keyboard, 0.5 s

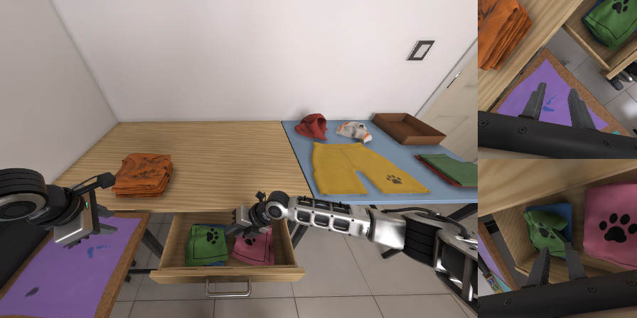R -23 546 237, -62 79 -1, 79 62 1, 24. L -339 400 198, 0 96 27, 52 23 -82, 36. Base. Head 0 42. Camera 1328, 0 67 74, 100 0 0

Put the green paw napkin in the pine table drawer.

R> d10 r37 s2 i2 q6 l2
